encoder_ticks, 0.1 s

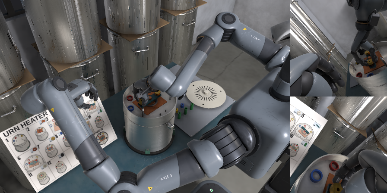R joints 104 21 -88 106 67 -89 119, 478 160 268, 0 0 -100, 99 -17 0, 18, tips 17 30 124, 25 64 124, 6 64 124, -14 43 56. L joints 26 63 17 92 115 -99 -47, 523 367 373, 10 -33 -94, -26 90 -35, 20, tips 17 -29 123, 25 -65 125, 6 -65 124, -14 -66 121. Torso joints 619. Base. Camera -51 624 991, 52 -48 -70, -67 -74 0
3237,2290,1052,3259,2815,1033,3397,18,17,30,124,25,64,124,6,64,124,-14,43,56,2348,2765,2238,3094,3362,919,1514,20,17,-29,123,25,-65,125,6,-65,124,-14,-66,121,619,0,0,2048

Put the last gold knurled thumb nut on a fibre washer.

3241,2233,1069,3194,2870,944,3509,3,17,38,122,25,62,124,6,59,123,-13,42,56,2348,2765,2239,3095,3362,919,1514,20,17,-28,124,25,-65,125,6,-65,124,-15,-65,121,619,0,0,2048
